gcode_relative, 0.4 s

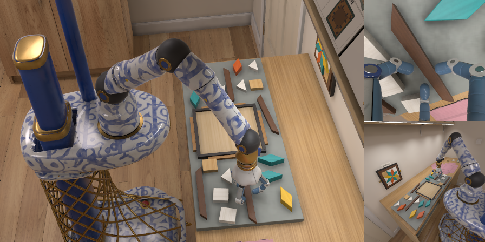R 459 -288 833, 0 0 -100, 50 -87 0, 39, tips 0 -28 133, 24 14 133, -24 14 133. Base. Camera 283 -1316 2230, 0 70 -71, 100 -6 -7

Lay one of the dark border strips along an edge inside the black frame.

G91 G1 X0.2 Y-0.2 Z-6.0
